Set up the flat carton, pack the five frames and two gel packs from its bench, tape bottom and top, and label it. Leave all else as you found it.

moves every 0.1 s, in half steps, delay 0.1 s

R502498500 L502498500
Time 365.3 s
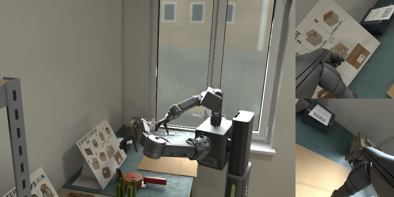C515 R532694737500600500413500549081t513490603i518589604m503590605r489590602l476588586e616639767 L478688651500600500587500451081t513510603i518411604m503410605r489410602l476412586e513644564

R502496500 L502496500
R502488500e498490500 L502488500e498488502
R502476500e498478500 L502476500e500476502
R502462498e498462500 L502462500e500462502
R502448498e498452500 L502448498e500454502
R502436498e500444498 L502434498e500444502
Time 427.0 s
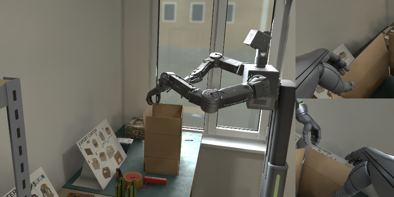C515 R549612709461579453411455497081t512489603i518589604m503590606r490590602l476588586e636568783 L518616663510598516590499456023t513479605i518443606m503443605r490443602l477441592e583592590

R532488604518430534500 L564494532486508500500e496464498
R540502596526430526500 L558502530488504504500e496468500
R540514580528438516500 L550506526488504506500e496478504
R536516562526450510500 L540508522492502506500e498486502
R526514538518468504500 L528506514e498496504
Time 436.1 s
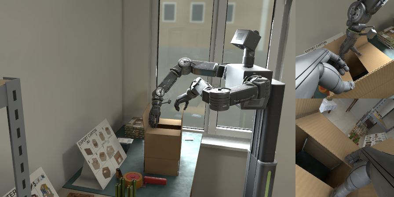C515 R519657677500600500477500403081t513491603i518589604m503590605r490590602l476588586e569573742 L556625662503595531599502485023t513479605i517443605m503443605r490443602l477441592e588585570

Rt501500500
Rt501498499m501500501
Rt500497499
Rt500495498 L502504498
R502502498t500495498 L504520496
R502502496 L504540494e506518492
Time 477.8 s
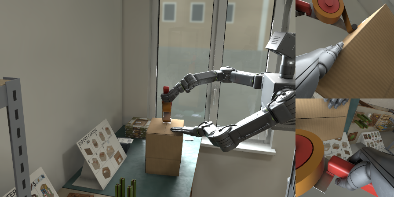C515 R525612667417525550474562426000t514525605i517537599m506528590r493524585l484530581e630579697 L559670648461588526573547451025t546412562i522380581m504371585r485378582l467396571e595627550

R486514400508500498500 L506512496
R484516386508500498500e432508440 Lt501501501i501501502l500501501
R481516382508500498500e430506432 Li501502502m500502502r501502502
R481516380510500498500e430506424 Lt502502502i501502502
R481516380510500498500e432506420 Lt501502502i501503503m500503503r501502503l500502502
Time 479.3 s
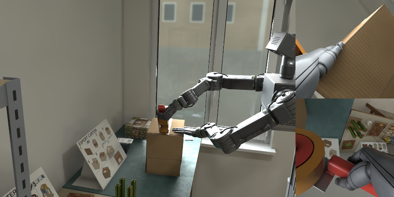C515 R516618610418514556477581446000t514526605i517538599m506528590r493524585l484530580e601581653 L560671648460587527573549452025t547413562i523379581m504371585r485378581l467397572e596628550

R500490488540498494500e490462446 Li501503503r500503503
R500490490540500494500l503497496e490466442
R500494482530500496500t495514496i499489494l504497496 Lt503503503
R498502474520500496500i499488493m502495493r500499499l504497496 Lt504503503l500501501
R498512474t494513496m502495493e494524462
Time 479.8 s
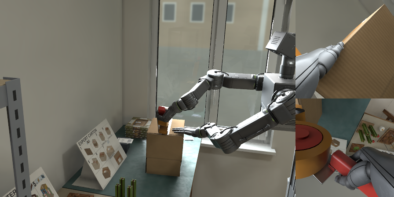C515 R516617607418503557480592466000t517529605i517540600m506526588r494522583l485527577e599576643 L560671648460587527573549452025t547413562i523380581m504371586r485378582l466397572e596628550

R500516478t493513496r500501501l504498496e496532470 Lt503502502
R500514486m502494492r500500499 Lt500501502
Li500502503
R502502500504500500500r501498497l504498496
Rm502494491r502497496 Lt500501503
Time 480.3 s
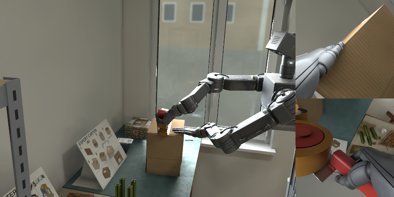C515 R515620603418502557481593469000t517528605i517540600m507526587r494522583l485526576e599580640 L560671648460587527573549452025t547413562i523379581m504371585r485378582l467397572e596628550

Rm503494491r502497495 Li500504504
R502498500r502497494 Li500505505
R502498498502500498500m503494491r502497495 Lt501502503i500504504l500501500
R502506492504498492500m503494490 L500510498i500502502
R502514484508494488500e502518484 Lt500502503
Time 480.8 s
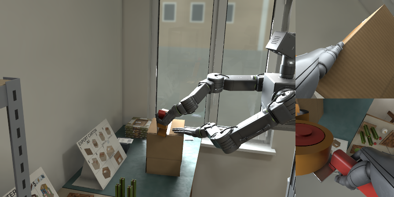C515 R515620603418501557481593470000t517529605i517540600m507526587r496520579l486525575e599580639 L560671648460587527573549452025t547413563i523380582m504371586r485378582l467397571e596628550

R502526474512490480500e502532472 Lt501502503r500502503l499500500
R504534468514486476500l503499497e502532466 Li500503502l499499499
R504536476514488478500l504499496e502526468 Lt500502503m500503503
R506534490512490482500r502498496l504498495e502516480 Lt501503503l500501502
R506518506512494488500r503498495l504498495 Li500502502r500504504l501501501
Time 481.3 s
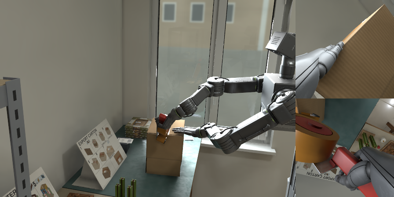C515 R515626598415508552494597475000t517529605i517540600m507526586r497519577l487523572e599585635 L560671648460587527573549452025t547413562i522380581m504371585r485378582l466396570e596628550

R506502516512496492500 Lt500502503i500501501m499503504
R506492518512498494500t491512496l504499497
R506490516510500496500 Lt499501503i500501502r500502502l500501501
R504492512 Lt500502503l500500501
Lt500502503l500501502
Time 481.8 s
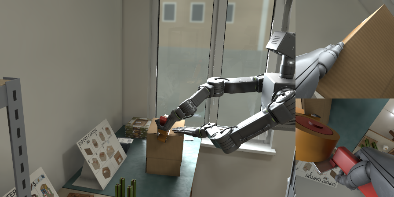C515 R516626600414508550499598482000t517530605i517539599m507526586r499518575l488522571e599585636 L560671648460587527573549452025t547413563i522379581m503371586r485378582l466397571e597628550

R502496504 Li500504504m500503503
Li500503504l500500501
Li500503504
Li500503504
Li500503503l501500500
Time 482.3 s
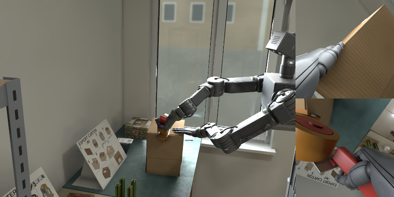C515 R516626601414508551499598482000t517530605i517539599m507526586r499518575l488522571e599584636 L560671648460587527573549452025t547413563i522379582m504371586r485378582l466396571e597628550

Li500502502
R502498502
R502500506 Li500503503
Lt500501502
Lr500503503
hold
Ll499500500
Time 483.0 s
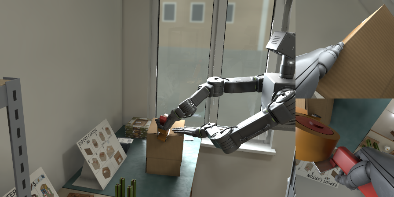C515 R516626601414508551499598482000t517530605i517539599m507526586r499518575l488522571e599584636 L560671648460587527573549452025t547413562i523380581m504371585r485378582l467396571e597628550

R502498502504500498500
Ll500501501
Ll500501500
R502496500502496490500 Ll500501500
R502496498502490482500
R500494496500484472500 Lm499503503l500501501
R500494496500480466500 Ll500500501
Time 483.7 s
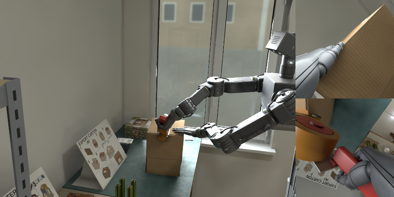C515 R516627601413512548504598482000t517530605i517539599m507526586r499518575l488522571e599584636 L560671648460587527573549452025t547413562i523380581m504371585r485378582l466397571e597628550

R500492496500478462500 Ll500501502
R500490500502478464500 Lt500502502l500501501
R502488508504484472500 Ll500501501
R504484516508490482500
R506486520510496490500 Lt499501503
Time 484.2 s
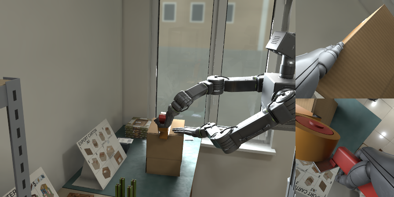C515 R515626600412531537527595484000t517530605i517540599m507526586r499518575l488522571e599582637 L560671648460587527573549452025t547413562i523380581m504371585r485378582l466397571e597628550

R506488518512498494500 Lt500501503
R506492514 Lt499501503
Rt489510497r500499499 Lt499501502
R504496508r500500499l502500499 Lt499502502
Rt488510497m503495492 Lm500503503
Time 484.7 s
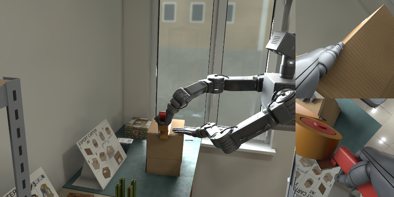C515 R515624602413533537530594487000t519530605i517541600m508524584r499517574l489521570e598581637 L560671648460587527573549452025t547413562i523380581m504371585r485378582l466397571e597628550

Rm503495491 Lt499501502
hold
R504500506 Lt498500503m500503504
R504508508 Lt496500503
R504520508504500498500 Lt495500502
R504532510 Lt496501502m499503503
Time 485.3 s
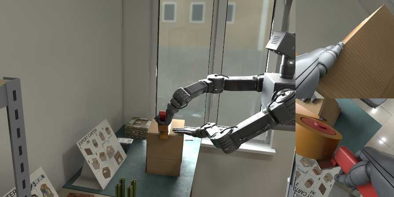C515 R515625603413533537530594487000t520529605i517541600m508524584r499518574l489521570e599581638 L560671648460587527573549452025t546413563i523380581m504371586r485378582l466397571e597628550

R504540514500500500500 Li500502503
R506538520496500500500 Lt498501502
R506526530490500502500 Lt500501502l501500501
R510506544480498502500 Lt501501502i500502502r501502503
R512486554474500504500 Lt496500502i500503503
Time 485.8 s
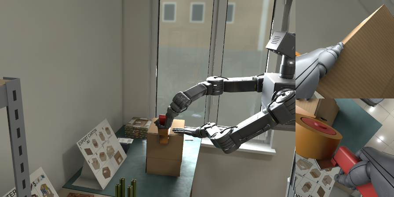C515 R516631605413534535529594481000t520529605i517541600m508524584r499518574l489521570e599585644 L560671648460587527573549452025t546413562i522379581m503371586r485378582l467396571e597628550

R512476556472500504500 Lt499501502
R510474548476500504500 Lt496500502i500502503
R508482536 Lt499501502i500503503r500503504l500501501
Li500502503l499500500
Li499504504r500504505
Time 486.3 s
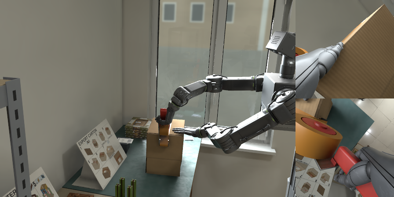C515 R517628613412538529526589463000t520529605i517541600m508523583r499518574l489521570e602585657 L560671648460587527573549452025t546413562i523379581m504371585r485378582l467397572e597628550

Li500502502m500503504r500503503
Lt499501502i500502503r500506506l500500499
Lr500502502
R502498504 Lm500502502r500503503l500501500
R500490490 Lt500501502i499504504m500503503r500501501
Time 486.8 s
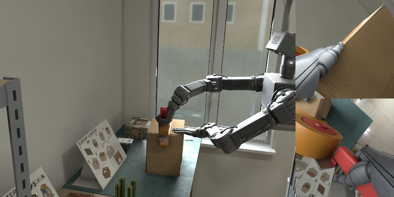C515 R517628613412538528526589463000t520529605i517541600m508523583r499518574l489521570e602585657 L560671648460587527573549452026t546413562i523379581m504371586r485378582l467397572e597628550

R498480474 Lm500502503r500502502
R496462458 L500506498
R494444448 L500498498t499501502i500502502l500499499
R496422454e488452456 L500484498m500504504e494496502
R498402464m503495491r502499496l503499496e494432464 L500470498i500502502m500505504l500499498e482482498
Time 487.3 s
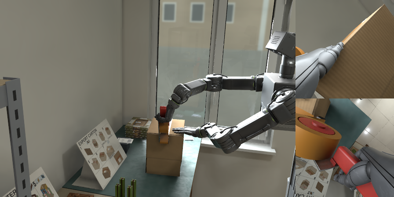C515 R516622607412538528527589464000t520529605i517540600m508523583r499518574l489521571e600581651 L560670648460588527573548452025t546413563i522380582m504371586r485379582l466397572e596628550

R502388478r502498494l504498495e502418474 L502456498l500498497
R508384496502500500500m503495490r502498493l504498494e508414490 L506446498t499498499i500500499m500500499r500499499l500499498
R522400530500502502500l504498494e518418528 L512450496500502500500i500498498m500496496l500499499
R536420566500504504500r501498495e532426568 L520460492t501499498
R552442598498506506500e544444604 L526470490498504500500r500499499
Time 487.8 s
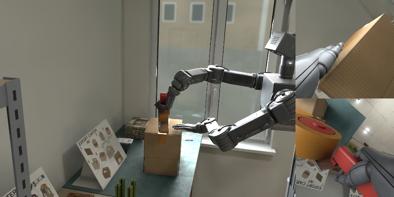C515 R516602606411537528526590464000t520529605i517540600m508523583r500518572l489520569e602565653 L561662647461588526573547451023t545412563i522380582m504373587r485379583l467397572e593624549

R562456618498506508500e557462624 L530476488498504500500m500499499l500499498
R573464626498506508500e567478632 L530480488498506502500
R579468628500504510500e577490632 L530484488500506502500t501500500
R583470624500504510500e587494626 L528484486500506500500l500499499
R585472622500502510500e594498618 L528486486500506500500l500499499
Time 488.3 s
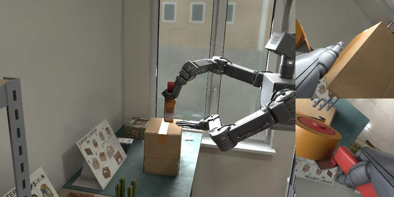C515 R528594629410531530518590461000t520529605i517540600m508523583r500518572l489520569e615559678 L566658645461588527571547448025t547413562i522380581m504372586r485378582l467397572e592624545

R589474620502502510500e602504612 L528486486500506500500
R591474620502502510500e610512606 L526488486500506500500l499499498
R593478620500500510500e620520599 L526490486500506500500
R593480620500500510500e626526589 L526492486500506500500
R594486618498498510500e636534581 L524492486500506500500l500499499
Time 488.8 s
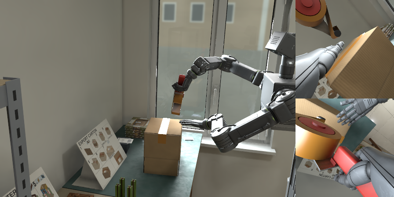C515 R544589653408524530511591460000t520529605i517540600m508523583r500518572l489520569e636561699 L571656643462588528569547446025t547413562i522380581m504372586r485378582l466397572e591624542

R594490618496498510500 L524494486500506500500l500499499
R594494618494498508500 L522496486500506500500
R593500620492496508500 L524498486500506500500l500499498
R591506622488496508500 L524500486502506500500
R586512618486496508500 L522500486502506500500
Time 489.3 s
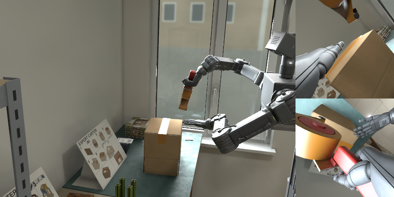C515 R562588677406520527506589456000t520529605i517540599m508523583r500517572l489520569e665571711 L575655641464588530567547443024t547413562i522380581m504372586r485378582l466396571e591624539

R572512602486498506500 L518502486l500499499
R556512580488498504500 L514502488500504500500l500499499
R534508548
L504500494l500499498
R508500506500500500500
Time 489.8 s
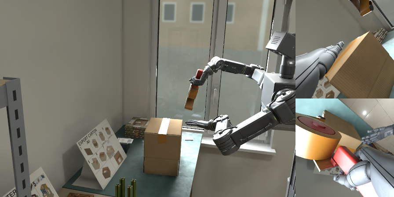C515 R573590694405518523504585448000t520529605i517540599m508523583r500517572l489520569e683577712 L578656640465588531565547441024t547413562i522380581m504372586r485378582l466396571e591625537

hold
R504496498500502500500 Ll500499499
Ll500499499
hold
Ll499499498
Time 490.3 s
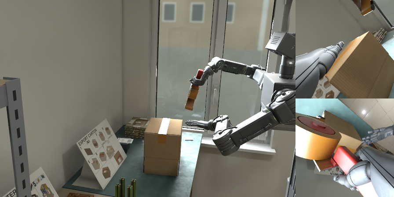C515 R574590695405518524503585447000t520529605i517540599m508523583r500517572l489520569e683577712 L578656640465588531565547441024t547413562i522380581m504372586r485378582l467396571e591625537

B501499501
B506492508
Ll500499499 B515480519
Ll500499499 B524467531
B530459538
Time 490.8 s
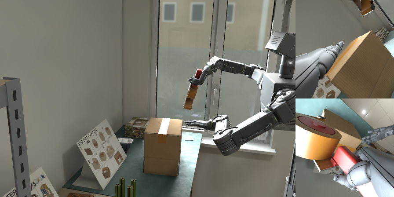C515 R568589695404518521504585447000t520529605i517540599m508523583r500517572l489520569e673577720 L574655640463588530567548444024t547413562i522380581m504372586r485378582l466397572e590625542

Ll500499498 B533457541
B531460539
B525467532
Ll500499499 B516478521
Ll500499499
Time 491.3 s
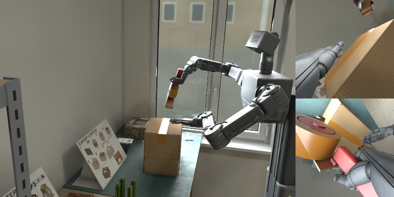C515 R539592705402519507512584448000t520529605i517540599m508523583r500517572l489520569e645577739 L553657651460589524575547453024t547413562i522380581m504372586r485378582l467397572e585625551

hold
Ll500499498
hold
hold
Ll500499499
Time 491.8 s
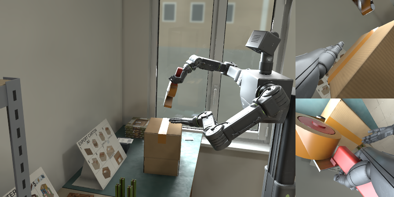C515 R541590702402518507512585448000t520529605i517540599m508523583r500517572l489520569e645577739 L555656649459588525575547453024t547413562i522380581m504372586r485378582l467397572e585625552

Ll500499499
hold
Ll499499498
hold
hold
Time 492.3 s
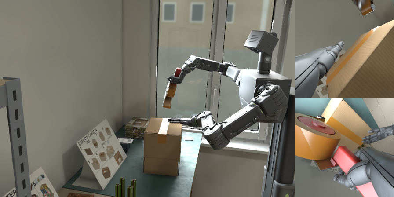C515 R540590703402518507512585448000t520529605i517540599m508523583r500517572l489520569e645577739 L554656650460588525575547453024t547413562i522380581m504372586r485378582l466397572e585625551

Ll500499499
Ll500499499
hold
R506498500 L504498496l500499498
R512504520496500500500 L508500496
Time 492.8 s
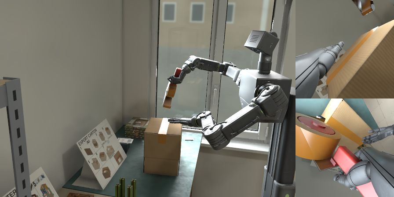C515 R539591703402518507512585448000t520529605i517540599m508523583r500517572l489520569e645577739 L553656650460588524575547453024t547413562i522380581m504372586r485378582l466396571e585625552

R516514544490498500500 L510504498500502500500
R522528576480498498500 L514508500500504500500l500499499
R526538598472498496500 L518510498l500499499
R524548610464500494500 L520510496500506500500
R520554612460500494500 L520510492l500499498
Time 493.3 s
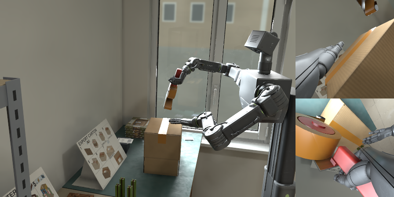C515 R542596715402520503514578438000t520529605i517540599m508523583r500517572l489520569e654580739 L555657650460588525574547452024t547413562i522380581m504372586r485378582l467396572e585626551

R512560608456502492500 L520512490500506500500
R506566606452502492500 L520514488
R498570600448504490500 L518514488500504500500l500499499
R492574596446504488500 L518514490500504500500
R486574588446506486500 L518512492500504500500
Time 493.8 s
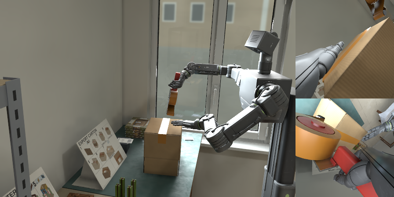C515 R543609736404527496518553417000t520529605i517539599m508523582r500517572l489520569e651580739 L559660649461588526573547450025t547413562i522380581m504372586r485378582l467397572e587627549

R482572580448506486500m503495490 L518512492500504500500l499499498
R480560566456506488500 L514510492
R484544550468506492500 L512510492
R490524530480506496500 L508506494500502500500l500499499
Rm503495489 Ll500499499
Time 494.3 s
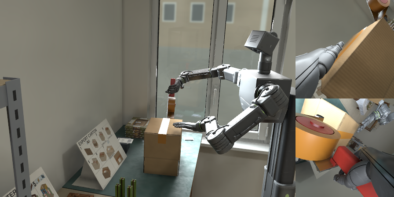C515 R539623751406532489519523404000t520528605i517539599m508522582r500517572l489520569e635582738 L561662648462588527572547448025t547413562i522380581m504372586r485378582l466397572e588628547

hold
Ll500499498
hold
L502498496
Ll500499499
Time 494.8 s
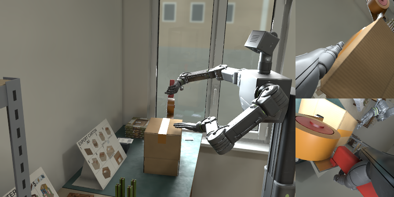C515 R539624752406532490517520404000t520528605i517539599m508522582r500517572l489520569e634582738 L562663648462588527571547448025t547413562i522380581m504372586r485378582l467397572e588628547

Ll500499499
R504494494
R506492492 Ll500499498
R506492490498498500500
R504494492
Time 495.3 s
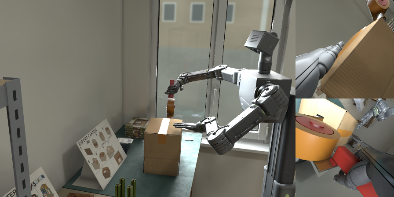C515 R539624752406532490517520404000t520528605i517539599m508522582r500517572l489520569e634582738 L562663648462588527571547448025t547413562i522380581m504372586r485378582l467396571e588628547

Ll500499499
R502496496500500498500 L502498498
hold
Ll499499498
R504496494 L502500498
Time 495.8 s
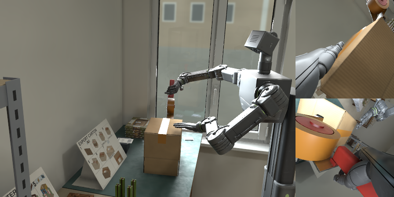C515 R539623751406532489518519404000t520528605i517538599m508522582r500517572l489520569e634582738 L562663648462588527571547448025t547413562i522380581m504372586r485378582l467396571e588628547

R500498484 L500506498
R498502472500502500500 L496514498l500499499e498498506
R492504460500504500500 L492524500l500499499
R490508450500506500500 L488530500502500500500
R488508444500506498500 L488536502l500499498
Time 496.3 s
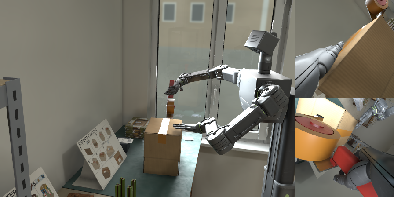C515 R538624747406532490517519403000t520528605i517538599m508522582r500517572l489520569e636582738 L560665648462588527571547448025t547413562i522380581m504372586r485378582l466396571e588629548

R490510442500506498500 L488536502
R490506450500506498500 L490532500
R494504460 L492524500l500499499
R498502474 L496514498l500499499
L498510498r500501500
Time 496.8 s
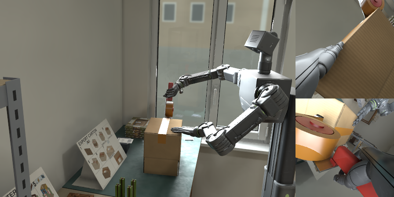C515 R535626738406533494513519403000t520528605i517538599m508522582r500517572l489520569e639582738 L558671649461588528571548448026t547413562i522378580m504370584r485377580l467396571e590631549

Li501502502r500502502l499500500
Ll500501501
Li501503503m500502503r500501502l500501501
R502496498 Lr500502502l500501501
Lm500503504r500503504
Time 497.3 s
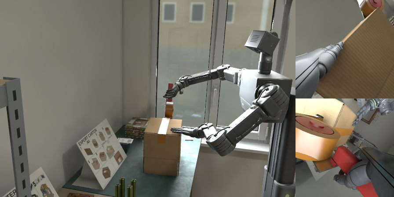C515 R535627737406533494513519403000t520528605i517538599m508522582r500517572l489520569e638582738 L558671649461587528571549448027t547413562i522378579m504369583r485376579l466395570e590631549

Ll500502502
R502496498 Lm500504505r500504504l500503502
R500496500 Li501503504l500503503
Lm500504505r500504504
Li500503504m500504505l500501501
Li500504505m500505505l500502502
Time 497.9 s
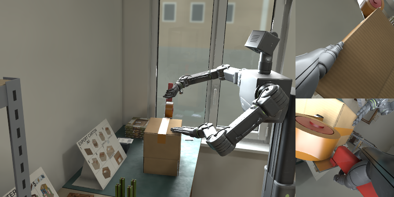C515 R535627738406533494513519403000t520528605i517538599m508522582r500517572l489520569e638582738 L558671649460587529570549448026t547413562i523378580m504370584r485377580l466396570e590631549

Lm500506506r501504505
Li501505506l500501502
Lm500504504
R498498494 Li501504505l500502502
R492500492498500500500 Li501503504r500504505l500503504
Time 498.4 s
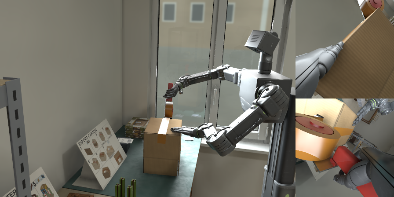C515 R535627738406533494513519403000t520528605i517538599m508522582r500517572l489520569e638582738 L558671649460587529570549448025t547413562i523379581m504371585r485378581l466396571e590631549

R486500484496498502500 Lm500504504
R480498474e474496496 Li500504505m500504505l500503504e498498502
R480492460496498502500
R484484448 Lr501505505l501504504
R488480436496498500500 Li501504504r501505505
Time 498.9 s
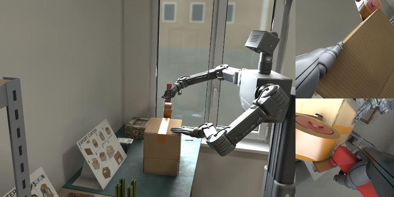C515 R532627734405531493513518402000t520528605i517537598m508522582r500517572l489520569e635581738 L558671649460587529570549449025t547413562i522379581m504371586r485378582l466397572e590631549

R490476430i499492495
R490474428494500500500 Li501505504m501503503r501504503l500502502
R490474428494500500500 Li501504503
R492476434i499492494 Li501503502r500503503l500502501
R494478444494500500500t489515496 Li500503502r500504504
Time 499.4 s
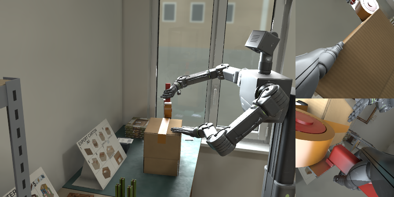C515 R529623722405531492514517402000t519526605i517534597m508521581r499518573l489522570e636581738 L558671649460587529570550449024t547413562i523380582m504372586r485379582l466398573e590631549

R496484458 Li500503502l500501501
R498488472 Li501502501r501504504
Li501502500m501503502
Li502501499l501501501
Li502501499
